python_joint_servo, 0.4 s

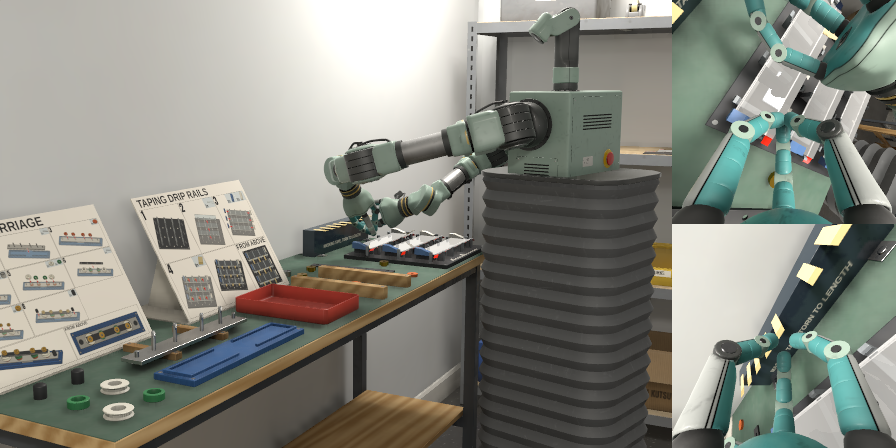R joints 76 10 -115 80 13 -66 -49, 697 29 75, 91 24 -34, -33 -8 -94, 16, tips 0 -16 146, 14 8 147, -14 8 147. L joints 72 35 -82 75 -93 71 -86, 582 108 72, 2 -60 -80, -11 -80 59, 0, tips 0 8 147, 6 -3 147, -6 -5 147. Torso joints 436. Base. Camera -1115 2051 505, 68 -72 -16, -73 -69 0
right.servo_j([1.327, 0.178, -2.011, 1.403, 0.219, -1.144, -0.862])
right.gripper.move(0.016)
right.move_thumb(0.000, -0.016, 0.146)
right.move_index(0.014, 0.008, 0.147)
right.move_middle(-0.014, 0.008, 0.147)
left.servo_j([1.252, 0.616, -1.439, 1.315, -1.615, 1.237, -1.500])
left.gripper.move(0.000)
left.move_thumb(0.000, 0.008, 0.147)
left.move_index(0.006, -0.003, 0.147)
left.move_middle(-0.006, -0.005, 0.147)
torso.move(0.436)
base.move(0.000, 0.000, 0.000)

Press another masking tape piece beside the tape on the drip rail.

right.servo_j([1.323, 0.138, -2.029, 1.280, 0.179, -1.032, -0.876])
right.move_thumb(0.000, -0.016, 0.147)
left.move_thumb(0.000, 0.004, 0.145)
left.move_index(0.001, 0.000, 0.144)
left.move_middle(-0.002, -0.003, 0.144)
